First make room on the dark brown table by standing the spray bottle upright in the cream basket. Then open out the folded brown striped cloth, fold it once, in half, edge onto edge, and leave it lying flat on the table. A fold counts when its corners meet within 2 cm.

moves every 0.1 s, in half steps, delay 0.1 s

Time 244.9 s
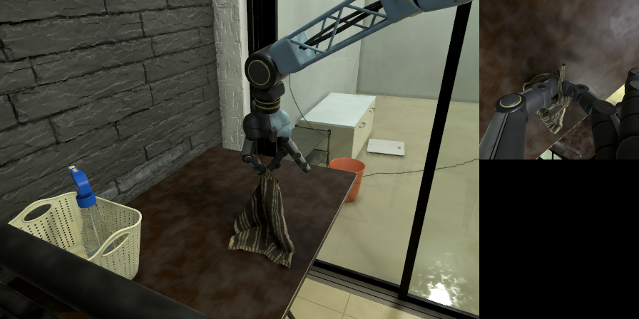C526 R511603455496598519598500521000t500488677i530607671m500511679r470607671e596491374

R554518548498514500500
R555520546498514502500
R558526539496514499500
R562532529496514499500
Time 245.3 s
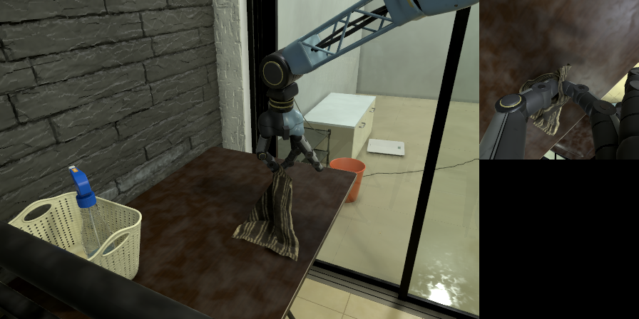C526 R521607464498599517599500511000t500488677i530607671m500511679r470607671e600492380

R564538518496516499500
R563540509496516501500
R562540505494516499500e523492520
R562542503494514499500
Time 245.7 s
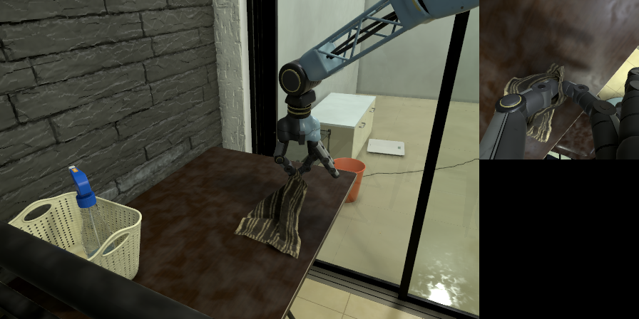C526 R534614469500599514600500500000t500488677i530607671m500511679r470607671e604491384

R557540500496514499500
R553538497498512500500
R548534494496510501500
R546534492496510501500
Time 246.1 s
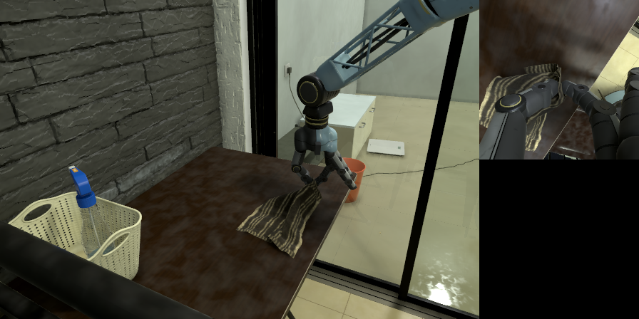C526 R546623469501599511600500490000t500488677i530607671m500511679r470607671e608490388

R544534492496510499500
R543532489496510499500
R534526492498508500500
R525518494
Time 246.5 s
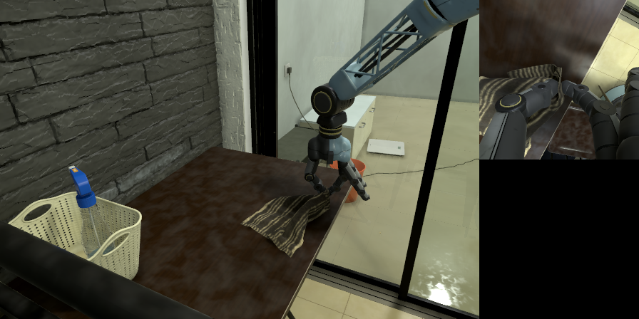C526 R556630467501600508599500483000t500488677i530607671m500511679r470607671e610489390

R511508494500502500500
hold
hold
R500500500
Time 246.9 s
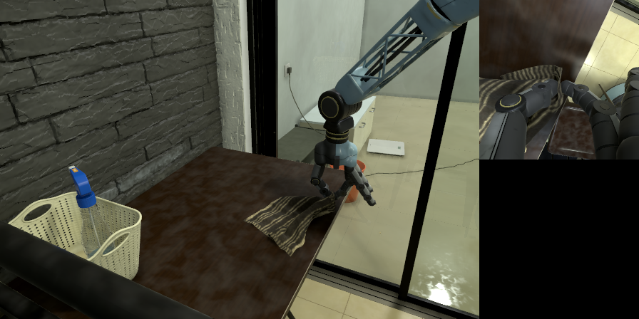C526 R559632466501600507598500481000t500488677i530607671m500511679r470607671e611488390

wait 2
Rt500514494m500479490r500502499
R500500500t500503496i500505496m500490494r500505496
Rt500486499i500514490m500510498r500513490
Rt500478499m500523499
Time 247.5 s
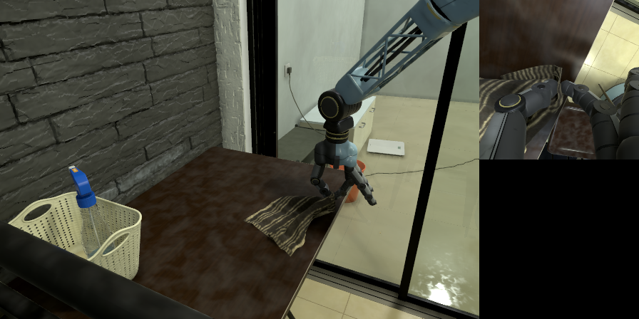C526 R559632466501600507598500481000t500487676i530607671m500511678r470609669e611489390

Rt500475500i500512491m500526500r500511491
Rt500484500i500506495m500516501r500508493
Ri500505496m500506500
Rt500498500i500505495
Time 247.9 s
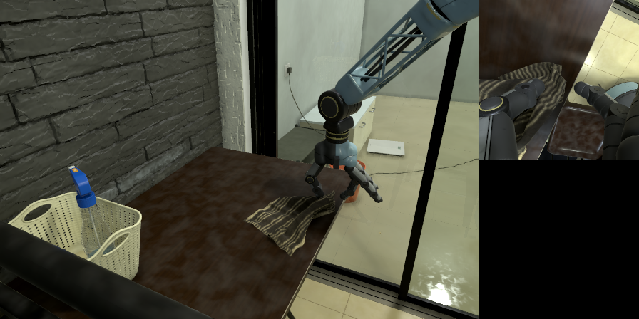C526 R559632466501600507598500481047t500464676i530620662m500534678r470623658e611489390

hold
Ri500503497
hold
hold
R502484500
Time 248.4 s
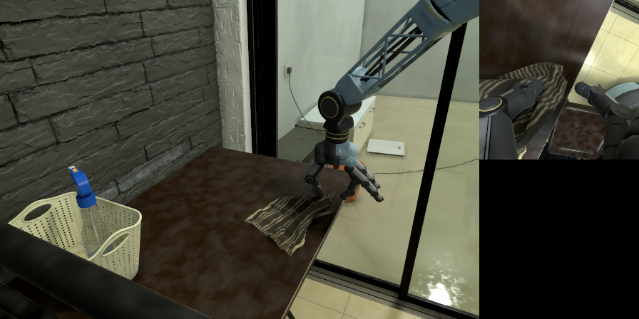C526 R559632466501600507598500481048t500463676i530624657m500535678r470625657e611489390

R504466501
R506448501
R504442501
R498442500498494500500
